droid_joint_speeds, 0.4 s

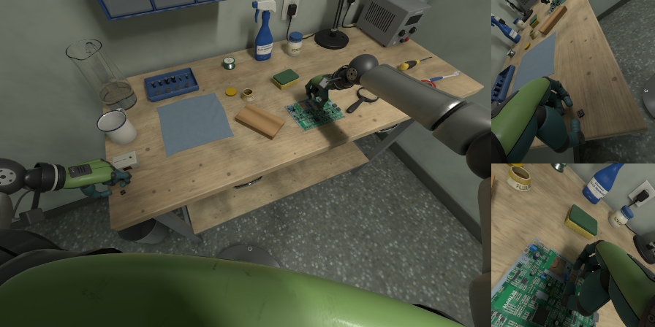R joints 76 33 -86 68 77 -45 5, 704 -154 26, 0 0 -100, 85 53 0, 12, tips 17 27 106, 18 66 108, 6 43 74, -10 40 67, -21 39 60. L joints -42 36 49 129 84 -81 -47, 259 409 19, 0 -1 -100, -73 69 -1, 13, tips 17 -27 107, 17 -66 108, 6 -44 74, -10 -40 66, -21 -39 60. Camera 115 10 534, 49 8 -87, 16 -99 0

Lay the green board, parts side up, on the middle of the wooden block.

[-0.05, -0.03, -0.07, -0.06, 0.01, 0.11, -0.02, 0.87, 0.000, 0.000, 0.000, 0.000, 0.000, 0.000, 0.000, 0.000, 0.000, 0.000, 0.000, 0.000, 0.000, 0.000, 0.000, 0.03, -0.04, -0.16, -0.07, -0.11, 0.10, -0.07, 0.86, 0.000, 0.000, 0.000, 0.000, 0.000, 0.000, 0.000, 0.000, 0.000, 0.000, 0.000, 0.000, 0.000, 0.000, 0.000]
